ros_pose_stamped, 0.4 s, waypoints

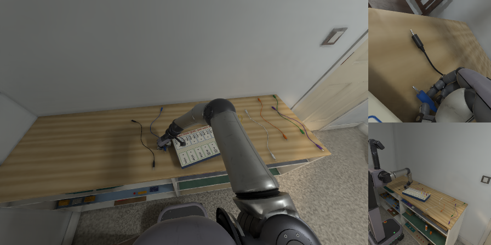R 466 59 -1, 0 0 -100, -18 98 0, 4, tips 14 27 90, 15 49 92, 6 37 62, -8 34 55. Base. Head -8 52. Camera 126 -11 673, 61 -9 -79, -14 -99 0
pose: {position: {x: 0.4664, y: 0.0590, z: -0.0012}, orientation: {x: 0.090, y: -0.996, z: -0.001, w: 0.001}}
gripper: {position: 0.0038}
thumb: {thumb_x: 0.0142, thumb_y: 0.0265, thumb_z: 0.0903}
index: {index_x: 0.0152, index_y: 0.0489, index_z: 0.0919}
middle: {middle_x: 0.0057, middle_y: 0.0370, middle_z: 0.0620}
ring: {ring_x: -0.0084, ring_y: 0.0339, ring_z: 0.0552}
base: {forward: 0.0000, left: 0.0000, turn_left: 0.000}
head: {pan: -0.140, tilt: 0.909}

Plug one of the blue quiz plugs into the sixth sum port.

pose: {position: {x: 0.4661, y: 0.0595, z: 0.0100}, orientation: {x: 0.090, y: -0.996, z: -0.001, w: 0.001}}
gripper: {position: 0.0000}
thumb: {thumb_x: 0.0162, thumb_y: 0.0417, thumb_z: 0.0818}
index: {index_x: 0.0183, index_y: 0.0346, index_z: 0.0823}
middle: {middle_x: 0.0057, middle_y: 0.0370, middle_z: 0.0590}
ring: {ring_x: -0.0083, ring_y: 0.0339, ring_z: 0.0532}
base: {forward: 0.0000, left: -0.0001, turn_left: 0.000}
